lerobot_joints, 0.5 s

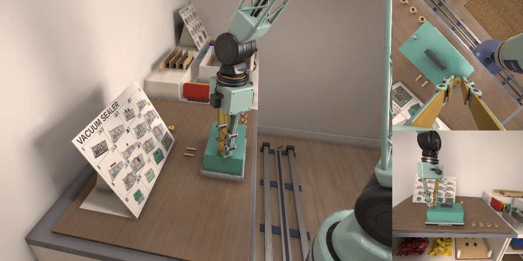R joints 31 14 136 0 31 109, 433 -244 137, 0 1 -100, -63 77 1, 25. Torso joints 69. Base. Camera 383 480 674, 17 -82 -55, -98 -22 2
{"j1.pos": 31.3, "j2.pos": 13.5, "j3.pos": 136.0, "j4.pos": 0.4, "j5.pos": 30.7, "j6.pos": 109.0, "grip.pos": 14, "t1.pos": 68.9, "forward.pos": 0.0, "left.pos": 0.0, "turn_left.pos": 0.0}

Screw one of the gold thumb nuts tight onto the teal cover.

{"j1.pos": 31.3, "j2.pos": 13.6, "j3.pos": 136.0, "j4.pos": 0.3, "j5.pos": 30.7, "j6.pos": 128.1, "grip.pos": 8, "t1.pos": 68.9, "forward.pos": 0.0, "left.pos": -0.1, "turn_left.pos": 0.0}
